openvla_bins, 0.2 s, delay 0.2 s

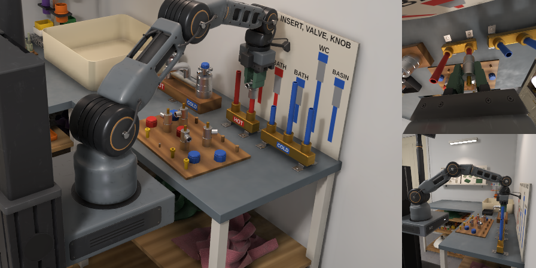R 154 -152 1823, -5 87 49, 61 42 -67, 24. Base. Camera 1667, 5 -87 -48

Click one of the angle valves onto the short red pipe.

127 138 133 128 128 128 33 128 128 128
